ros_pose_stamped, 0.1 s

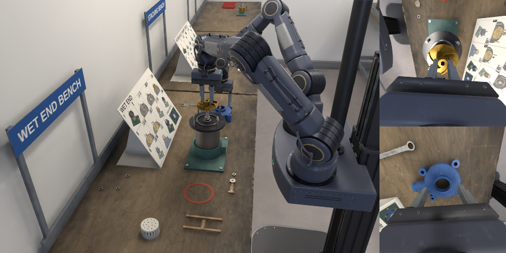R 423 -407 80, 0 0 -100, -99 10 0, 76. L 444 -82 263, 0 0 -100, 100 -5 0, 23. Base. Camera 269 1134 888, 17 -84 -52, -98 -18 -3
right_pose: {position: {x: 0.4230, y: -0.4073, z: 0.0802}, orientation: {x: -0.670, y: 0.742, z: 0.002, w: 0.001}}
right_gripper: {position: 0.0760}
left_pose: {position: {x: 0.4441, y: -0.0816, z: 0.2625}, orientation: {x: -0.724, y: -0.690, z: -0.002, w: 0.001}}
left_gripper: {position: 0.0232}
base: {forward: 0.0000, left: 0.0000, turn_left: 0.000}

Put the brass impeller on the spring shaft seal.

right_pose: {position: {x: 0.4228, y: -0.4073, z: 0.0803}, orientation: {x: -0.670, y: 0.742, z: 0.001, w: 0.001}}
left_pose: {position: {x: 0.4414, y: -0.0851, z: 0.2593}, orientation: {x: -0.729, y: -0.685, z: -0.002, w: -0.001}}
left_gripper: {position: 0.0154}
base: {forward: 0.0001, left: -0.0001, turn_left: -0.001}
